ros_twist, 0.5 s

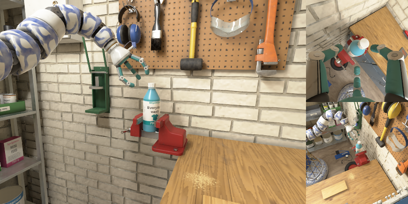R 813 287 1155, 64 -18 -75, -31 -95 -4, 77, tips 0 -48 147, 40 23 147, -39 23 147. Camera 559 -383 1171, 43 89 -17, 90 -43 2

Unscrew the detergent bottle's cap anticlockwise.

twist: {linear: {x: 0.011, y: -0.026, z: 0.003}, angular: {x: -0.03, y: 0.01, z: -0.01}}
gripper: {position: 0.074}
thumb: {thumb_x: 0.000, thumb_y: 0.008, thumb_z: 0.001}
index: {index_x: 0.002, index_y: 0.002, index_z: 0.001}
middle: {middle_x: -0.004, middle_y: 0.001, middle_z: 0.001}
